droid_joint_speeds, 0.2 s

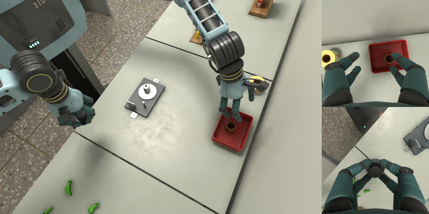R joints 98 40 -89 121 -81 92 -161, 376 -96 141, 0 0 -100, 47 88 0, 18, tips 20 -16 131, 19 18 132, -19 15 131, -19 -16 131. L joints 90 33 -94 60 -104 65 -52, 697 268 93, 43 6 -90, 13 -99 0, 70, tips 19 43 131, 19 -43 131, -19 -43 131, -19 43 131. Torso joints 625. Base. Camera 740 -75 658, -36 28 -89, 72 69 -8

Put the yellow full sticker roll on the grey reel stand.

[0.00, 0.00, 0.00, 0.00, 0.00, 0.00, 0.00, 0.97, 0.000, 0.000, 0.000, 0.000, 0.000, 0.000, 0.000, 0.000, 0.000, 0.000, 0.000, 0.000, -0.01, 0.60, 0.06, 0.26, 0.09, -0.05, -0.36, 0.37, 0.000, 0.000, 0.000, 0.000, 0.000, 0.000, 0.000, 0.000, 0.000, 0.000, 0.000, 0.000, 0.000, 0.000, 0.000, 0.00]
